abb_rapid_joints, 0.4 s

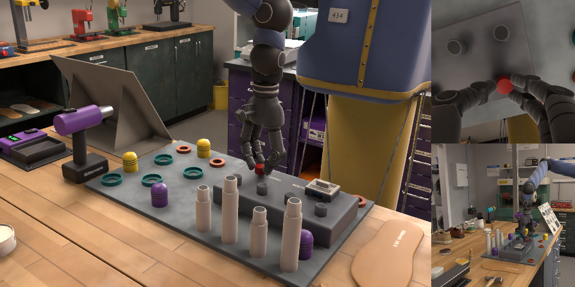R joints 110 19 -120 116 -62 7 -67, 644 -9 972, 0 0 -100, -33 -94 0, 20, tips 0 -22 176, 15 21 177, -15 20 178. Torso joints 755. Base. Camera 1459 473 1428, -73 -56 -39, -61 79 0
MoveAbsJ [109.8,18.8,-119.5,115.5,-61.8,7.2,-66.8], vmax, fine, tool0;
g_MoveTo 19.6;
Set_thumb [0.0,-21.7,175.8];
Set_index [15.2,21.1,177.5];
Set_middle [-15.2,19.6,177.7];
Set_torso [755.5];
Set_base [0.0,0.0,0.0];

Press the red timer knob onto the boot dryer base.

MoveAbsJ [109.4,18.8,-119.7,115.5,-61.7,6.8,-66.9], vmax, fine, tool0;
g_MoveTo 4.9;
Set_thumb [0.0,-14.8,173.4];
Set_index [15.2,15.9,175.9];
Set_middle [-15.2,14.0,176.1];
